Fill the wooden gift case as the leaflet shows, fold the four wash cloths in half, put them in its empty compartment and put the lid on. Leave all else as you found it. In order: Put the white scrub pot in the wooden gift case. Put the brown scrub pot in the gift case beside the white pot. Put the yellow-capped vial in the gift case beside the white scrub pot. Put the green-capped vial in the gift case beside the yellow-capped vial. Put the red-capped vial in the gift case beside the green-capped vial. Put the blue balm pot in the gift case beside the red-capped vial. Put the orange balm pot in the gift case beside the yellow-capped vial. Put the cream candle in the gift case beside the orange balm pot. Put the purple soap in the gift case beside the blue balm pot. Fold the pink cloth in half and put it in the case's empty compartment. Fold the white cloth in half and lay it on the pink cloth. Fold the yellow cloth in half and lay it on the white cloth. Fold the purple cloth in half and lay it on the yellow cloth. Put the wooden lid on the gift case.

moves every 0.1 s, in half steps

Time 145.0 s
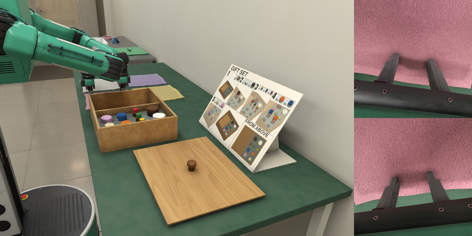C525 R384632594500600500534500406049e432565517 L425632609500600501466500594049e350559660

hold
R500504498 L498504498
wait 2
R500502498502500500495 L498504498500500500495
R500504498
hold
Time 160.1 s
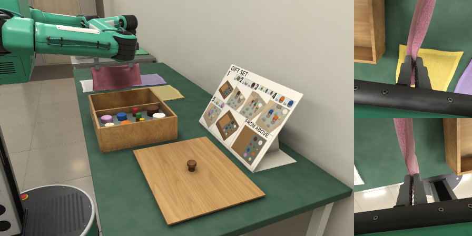C525 R400584582501600500534500406004e449542505 L440584596500600500466500594007e370541655

R501500490 L503498490
R506500479 L506500479500498500500
R511502469500498502500 L512502471
R515502461e515516463 L515502465502498500500
R516502456 L516502458502498500500
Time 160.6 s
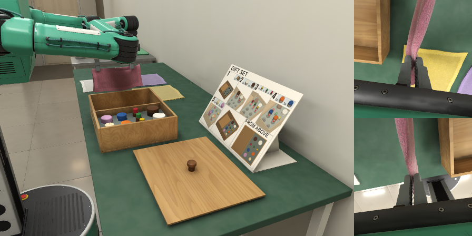C525 R402585577500600500535500406004e451543499 L443585591500600500465500594007e374541652

R516504454500498500500 L518504454500496498500
R518504452498496500500 L518504454
R520504450 L518504454500498500500
R520504450500498500500 L518506454500498500500
R518506452500498500500 L518508454500496500500
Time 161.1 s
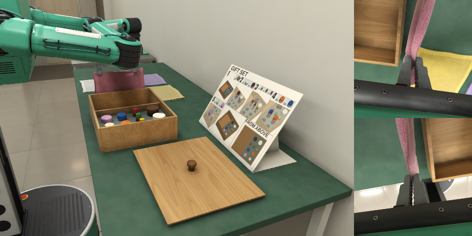C525 R407586565500600500537500407004e456544487 L448586580500600500463500593007e382543645

R518510452500496500500 L518512456500496498500
R518514454 L518514458
R516518456 L514520459
R514522459 L515524461
R514526459 L513528465
